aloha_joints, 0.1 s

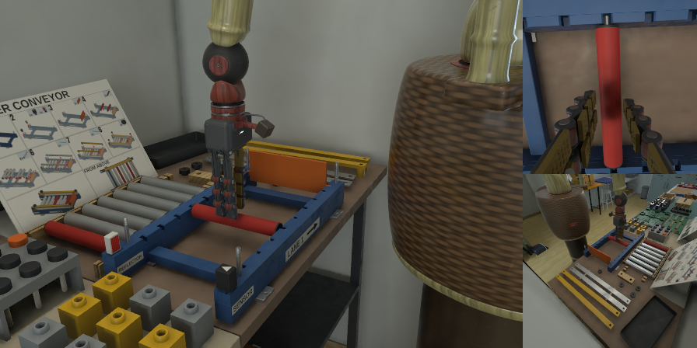R joints -38 35 39 96 -1 10 16, 403 293 89, 0 0 -100, 39 -92 0, 34. Torso joints 410. Base. Camera -318 766 487, 74 -56 -36, -61 -79 -2
[-0.666, 0.604, 0.681, 1.678, -0.010, 0.174, 0.271, 0.26, 0.410, 0.000, 0.000, 0.000]

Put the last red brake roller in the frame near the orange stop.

[-0.684, 0.601, 0.637, 1.643, -0.008, 0.257, 0.288, 0.26, 0.410, 0.000, 0.000, 0.000]
